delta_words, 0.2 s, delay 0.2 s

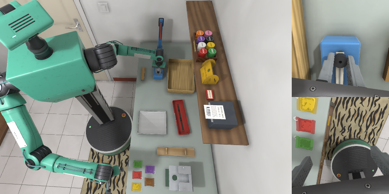R -236 1034 28, 0 100 0, -94 0 -35, 110. L 73 1134 867, 0 100 -1, -97 0 24, 23. Base. Camera 1229, -3 88 47, 100 4 0

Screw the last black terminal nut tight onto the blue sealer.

R right 0 L left 1 down 1 cw 34 tipright 1 open 15 B500500500
